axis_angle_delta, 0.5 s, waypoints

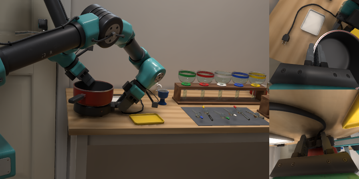R 673 21 27, -56 29 -78, -46 -89 0, 37. L 590 145 107, 70 -13 -70, -18 -98 -1, 7. Camera -136 -1072 500, 60 75 -28, 79 -60 8

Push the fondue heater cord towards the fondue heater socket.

right position: -0.5 -0.4 -0.2; rotation: 0.11 -0.12 0.99 0.5; gripper: 2.7
left position: 0.2 -0.1 -0.1; rotation: -0.36 -0.26 0.90 0.8; gripper: 0.0
